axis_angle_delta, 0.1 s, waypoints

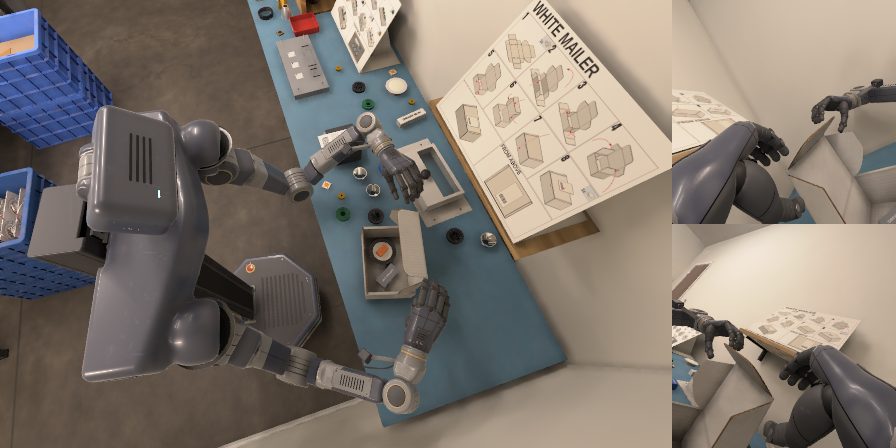R 553 -173 1033, 38 74 -55, 32 46 83, 54, tips 15 12 124, 21 81 125, 4 81 125, -13 82 121, -28 84 109. L 564 99 1029, 20 -76 -62, -24 57 -78, 55, tips 15 -12 125, 21 -81 126, 4 -82 126, -12 -82 122, -27 -84 109. Base. Camera 341 -281 1824, 3 38 -93, 99 -14 -2

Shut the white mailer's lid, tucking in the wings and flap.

right position: 0.0 0.0 0.0; gripper: 5.5; thumb: 0.0 0.0 0.0; index: 0.0 0.0 0.0; middle: 0.0 0.0 0.0; ring: 0.0 0.0 0.0; little: 0.0 0.0 0.0
left position: 1.6 -0.5 0.3; rotation: -0.87 -0.45 -0.21 4.0; gripper: 5.5; thumb: 0.0 0.0 0.0; index: 0.0 0.0 0.0; middle: 0.0 0.0 0.0; ring: 0.0 0.0 0.0
base: -0.1 0.0 0.0
